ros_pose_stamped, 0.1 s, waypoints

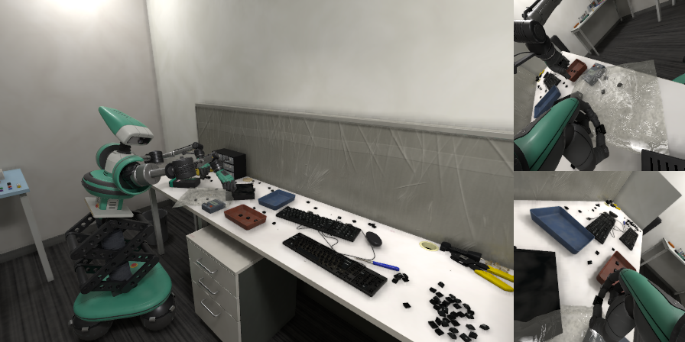R 554 -363 84, 1 1 -100, 22 -98 -1, 4, tips 19 33 107, 19 58 107, 7 45 65, -10 42 57, -22 41 52. L 549 -54 82, 0 -1 -100, 22 98 -1, 3, tips 18 -33 106, 18 -59 108, 7 -44 65, -10 -43 57, -22 -41 52. Base. Camera -226 -1562 702, 60 73 -33, 77 -64 -1
right_pose: {position: {x: 0.5535, y: -0.3633, z: 0.0837}, orientation: {x: -0.994, y: -0.111, z: -0.006, w: 0.003}}
right_gripper: {position: 0.0038}
right_thumb: {thumb_x: 0.0186, thumb_y: 0.0327, thumb_z: 0.1066}
right_index: {index_x: 0.0191, index_y: 0.0584, index_z: 0.1073}
right_middle: {middle_x: 0.0066, middle_y: 0.0446, middle_z: 0.0647}
right_ring: {ring_x: -0.0103, ring_y: 0.0423, ring_z: 0.0573}
right_little: {little_x: -0.0217, little_y: 0.0415, little_z: 0.0518}
left_pose: {position: {x: 0.5491, y: -0.0537, z: 0.0824}, orientation: {x: -0.110, y: -0.994, z: 0.005, w: 0.000}}
left_gripper: {position: 0.0035}
left_thumb: {thumb_x: 0.0176, thumb_y: -0.0332, thumb_z: 0.1061}
left_index: {index_x: 0.0182, index_y: -0.0592, index_z: 0.1078}
left_middle: {middle_x: 0.0065, middle_y: -0.0442, middle_z: 0.0647}
left_ring: {ring_x: -0.0103, ring_y: -0.0426, ring_z: 0.0571}
left_little: {little_x: -0.0217, little_y: -0.0409, little_z: 0.0522}
base: {forward: 0.0000, left: 0.0000, turn_left: 0.000}

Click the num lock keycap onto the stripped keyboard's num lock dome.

right_pose: {position: {x: 0.5541, y: -0.3637, z: 0.0831}, orientation: {x: -0.994, y: -0.111, z: -0.006, w: 0.003}}
right_gripper: {position: 0.0008}
right_thumb: {thumb_x: 0.0187, thumb_y: 0.0349, thumb_z: 0.1054}
right_index: {index_x: 0.0188, index_y: 0.0553, index_z: 0.1062}
right_middle: {middle_x: 0.0066, middle_y: 0.0435, middle_z: 0.0660}
right_ring: {ring_x: -0.0104, ring_y: 0.0425, ring_z: 0.0573}
right_little: {little_x: -0.0207, little_y: 0.0404, little_z: 0.0528}
left_pose: {position: {x: 0.5500, y: -0.0537, z: 0.0815}, orientation: {x: -0.108, y: -0.994, z: 0.003, w: 0.002}}
left_gripper: {position: 0.0000}
left_thumb: {thumb_x: 0.0177, thumb_y: -0.0358, thumb_z: 0.1050}
left_index: {index_x: 0.0184, index_y: -0.0566, index_z: 0.1064}
left_middle: {middle_x: 0.0065, middle_y: -0.0442, middle_z: 0.0646}
left_ring: {ring_x: -0.0105, ring_y: -0.0428, ring_z: 0.0569}
left_little: {little_x: -0.0213, little_y: -0.0408, little_z: 0.0528}
base: {forward: -0.0070, left: -0.0571, turn_left: 0.011}
